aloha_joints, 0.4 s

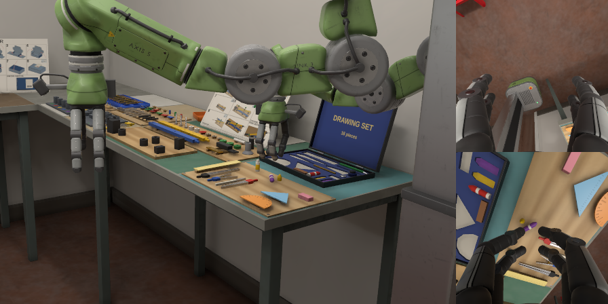R joints -16 12 33 60 132 132 30, 548 -66 84, 0 0 -100, -47 88 0, 21, tips 18 -19 146, 18 18 147, -18 19 147, -18 -19 146. L joints 54 -18 89 45 114 155 -143, 320 532 217, 0 0 -100, 92 -38 0, 126, tips 18 74 147, 18 -74 147, -18 -74 147, -18 74 147. Torso joints 772. Base. Camera -635 862 495, 80 -53 -26, -55 -84 3
[0.950, -0.316, 1.546, 0.783, 1.986, 2.706, -2.496, 1.00, 0.018, 0.074, 0.147, 0.018, -0.074, 0.147, -0.018, -0.074, 0.147, -0.018, 0.074, 0.147, -0.272, 0.212, 0.571, 1.040, 2.307, 2.296, 0.518, 0.17, 0.018, -0.019, 0.146, 0.018, 0.018, 0.147, -0.018, 0.019, 0.147, -0.018, -0.019, 0.146, 0.772, 0.000, 0.000, 0.000]

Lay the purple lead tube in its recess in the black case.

[0.950, -0.315, 1.545, 0.783, 1.986, 2.706, -2.496, 1.00, 0.018, 0.074, 0.147, 0.018, -0.074, 0.147, -0.018, -0.074, 0.147, -0.018, 0.074, 0.147, -0.281, 0.171, 0.642, 0.987, 2.326, 2.263, -0.051, 0.15, 0.018, -0.018, 0.146, 0.018, 0.017, 0.147, -0.018, 0.017, 0.147, -0.018, -0.017, 0.146, 0.772, 0.000, 0.000, 0.000]
